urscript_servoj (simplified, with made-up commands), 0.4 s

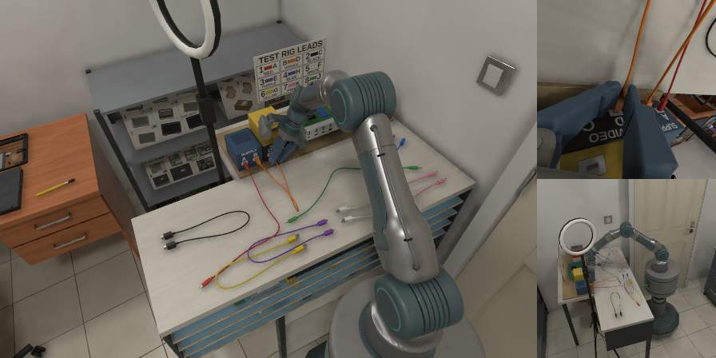R joints 11 45 83 32 56 -29, 681 -12 48, 9 43 -90, 0 90 43, 11. Torso joints 135. Base. Camera -101 351 873, 63 -27 -73, -45 -89 -6
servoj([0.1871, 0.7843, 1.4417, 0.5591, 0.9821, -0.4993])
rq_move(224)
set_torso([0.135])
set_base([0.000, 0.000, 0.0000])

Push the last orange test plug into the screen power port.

servoj([0.1891, 0.7762, 1.4615, 0.5906, 0.9385, -0.5246])
rq_move(239)
